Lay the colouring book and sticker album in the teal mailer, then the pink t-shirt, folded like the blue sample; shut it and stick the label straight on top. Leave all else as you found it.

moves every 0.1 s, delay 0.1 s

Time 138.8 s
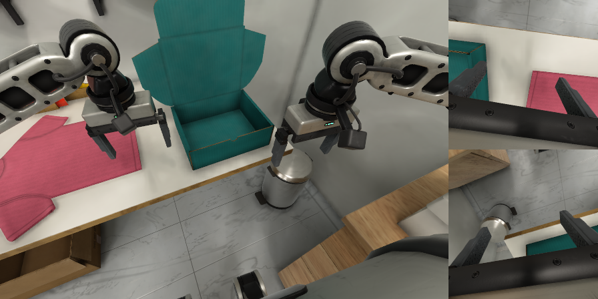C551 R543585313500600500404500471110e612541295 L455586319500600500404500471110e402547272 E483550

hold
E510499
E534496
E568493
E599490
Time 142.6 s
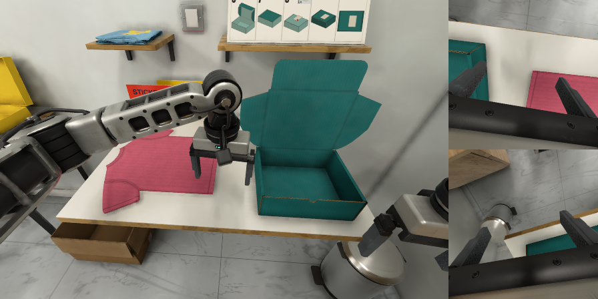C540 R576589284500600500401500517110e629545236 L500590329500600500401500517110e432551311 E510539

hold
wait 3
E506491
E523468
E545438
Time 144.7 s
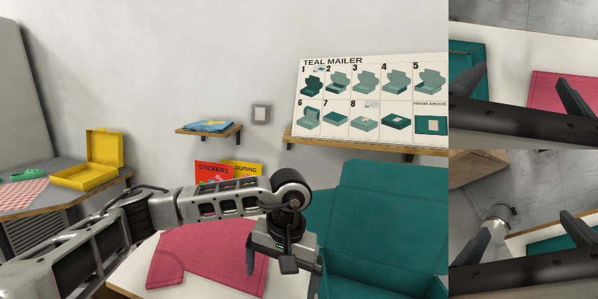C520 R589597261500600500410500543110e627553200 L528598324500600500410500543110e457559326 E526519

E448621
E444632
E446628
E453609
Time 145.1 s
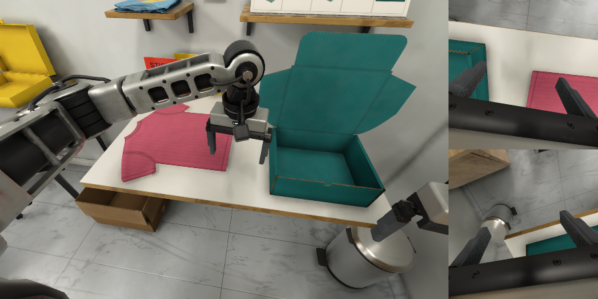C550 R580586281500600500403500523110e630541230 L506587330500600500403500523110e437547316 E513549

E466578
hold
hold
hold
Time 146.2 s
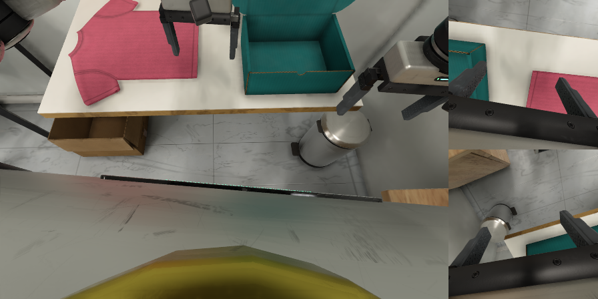C569 R570580298500600500400500506110e628535256 L489580334500600500400500506110e423541309 E503568

E415469
E386459
E366451
E358448
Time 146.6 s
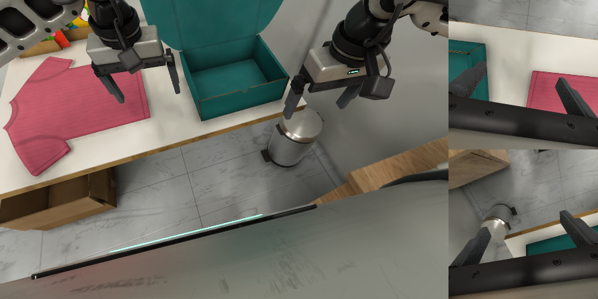C562 R542582316500600500405500470110e611537298 L454583321500600500405500470110e401543274 E483561

E362449
E378455
E404465
E439478
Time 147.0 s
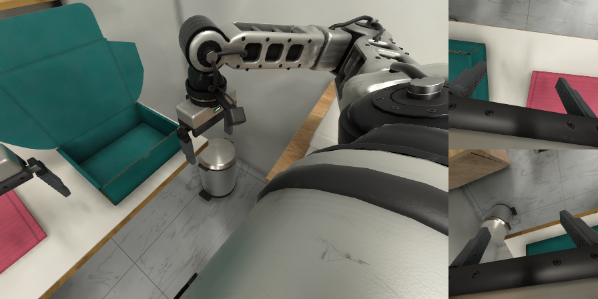C549 R489586322500600500437500422110e556541345 L413587276500600500437500422110e395547208 E449548

hold
hold
hold
hold
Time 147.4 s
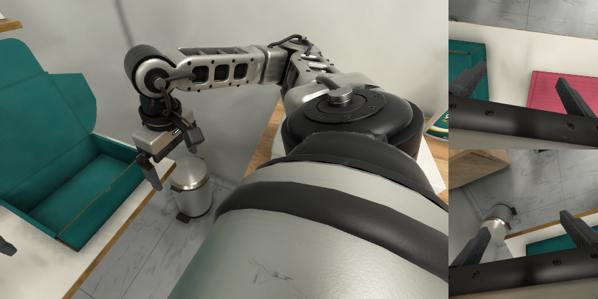C546 R475587318500600500450500413110e538542351 L406588261500600500450500413110e400549191 E440545

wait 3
E507499
E524498
E549496
E576494
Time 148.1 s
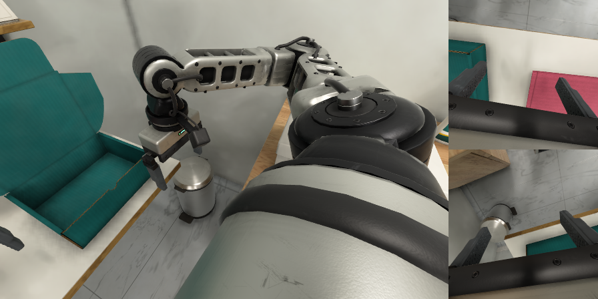C546 R479587319500600500445500416110e544543349 L408588267500600500445500416110e398549197 E443545

E603491
E626489
E644488
E658487
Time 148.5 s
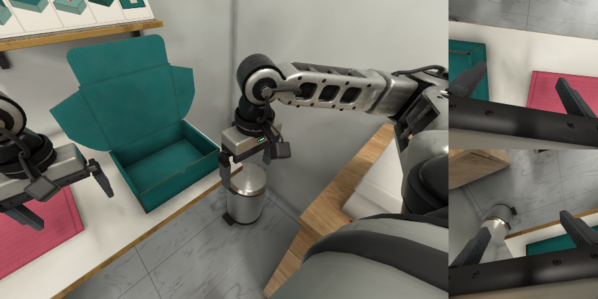C543 R522588319500600500414500449110e593543317 L435589304500600500414500449110e395550246 E470543

E667486
E670486
E667486
E658487
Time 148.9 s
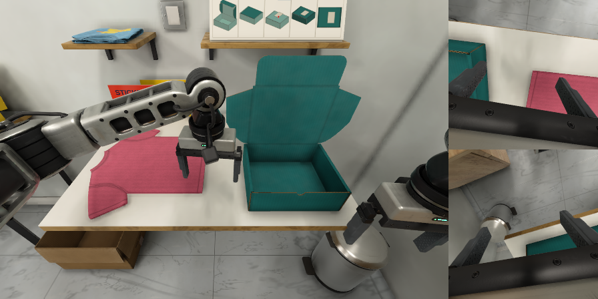C540 R582590275500600500404500529110e629545221 L512591328500600500404500529110e442551319 E517539

E645488
E626489
E603491
E576493
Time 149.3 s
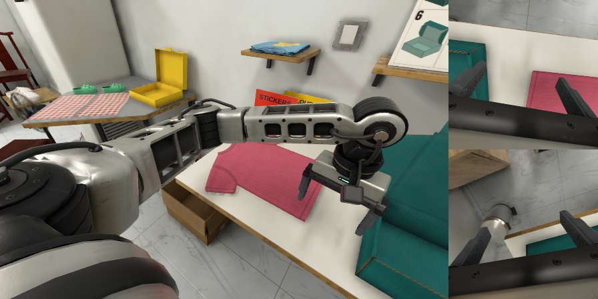C537 R595591227500600500432500574110e608546157 L562592309500600500432500573110e497552336 E548536

E547496
hold
hold
hold
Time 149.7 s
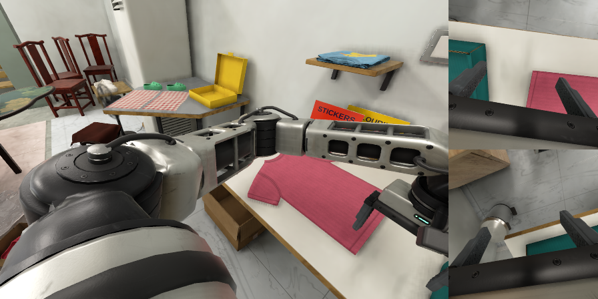C536 R593591207500600500449500586110e591546136 L577592294500600500449500586110e520553335 E560535

hold
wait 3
E489501
E465504
E433508
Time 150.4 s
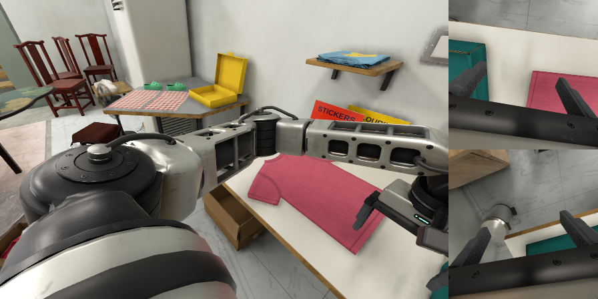C536 R593591209500600500448500585110e593546138 L576592296500600500447500585110e518553335 E559535

E401512
E376515
E363516
E364516
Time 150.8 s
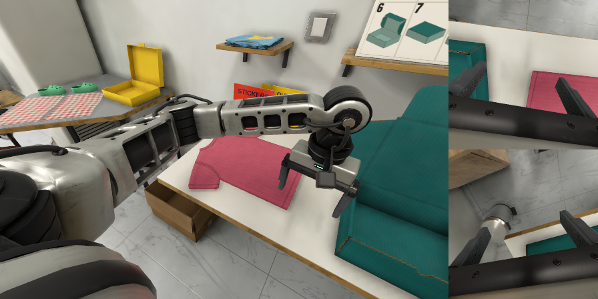C539 R593590249500600500417500555110e622545184 L540591321500600500417500555110e471551332 E534538

E377514
E403511
E437507
hold
